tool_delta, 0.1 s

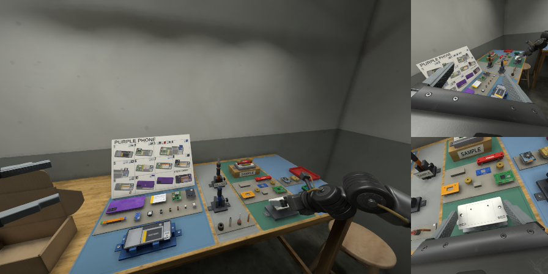R 338 444 476, -19 66 72, 97 0 25, 103. L -373 199 276, 64 7 77, 70 36 -62, 110. Base. Camera 509, 0 31 95, 100 0 0

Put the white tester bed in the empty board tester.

R497500504500500500490 L500500500 B500500500
